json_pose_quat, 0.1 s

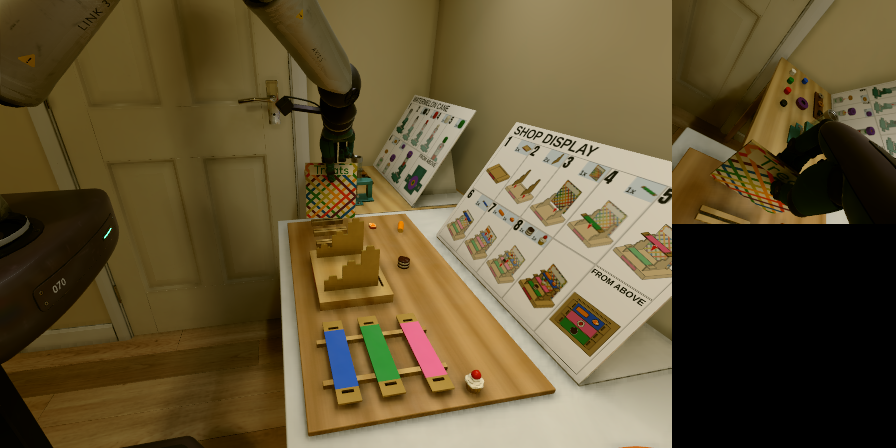R 516 375 145, 1 2 -100, 14 99 3, 1, tips 15 39 124, 23 55 125, 6 55 125, -10 41 63, -21 40 57. Base. Camera 388 -365 392, 17 88 -45, 98 -19 0
{"arm": {"position": [0.516, 0.375, 0.145], "rotation": [0.005, 0.071, 0.997, 0.012], "gripper": 0.001, "thumb": [0.015, 0.039, 0.124], "index": [0.023, 0.055, 0.125], "middle": [0.006, 0.055, 0.125], "ring": [-0.010, 0.041, 0.063], "little": [-0.021, 0.040, 0.057]}, "base": [0.000, 0.000, 0.000]}

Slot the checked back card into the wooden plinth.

{"arm": {"position": [0.531, 0.345, 0.148], "rotation": [0.006, 0.178, 0.984, 0.012], "gripper": 0.000, "thumb": [0.015, 0.042, 0.124], "index": [0.023, 0.054, 0.125], "middle": [0.006, 0.054, 0.125], "little": [-0.021, 0.039, 0.057]}}
